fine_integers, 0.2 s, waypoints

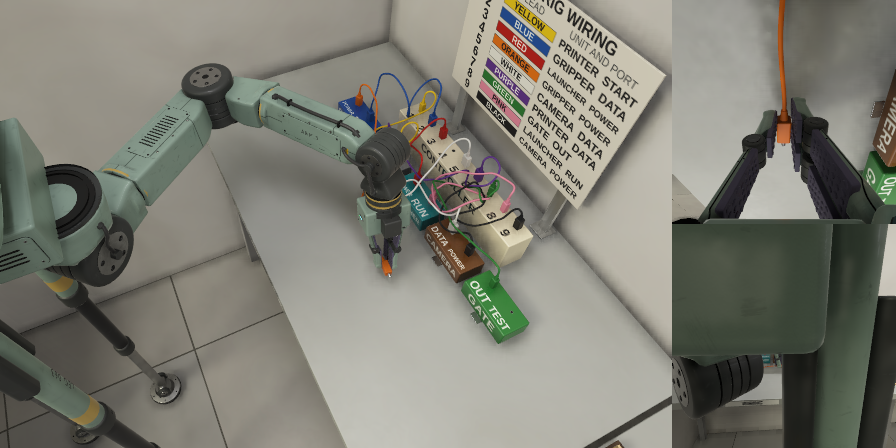R 699 -119 50, -2 -21 -98, 99 -13 1, 13. Base. Camera 394 -541 896, 25 52 -82, 90 -43 0
69903,-11889,5025,22508,19675,-2299,1275,0,0,0

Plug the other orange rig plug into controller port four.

69903,-11889,6925,22530,19676,-2318,0,-5,16,0
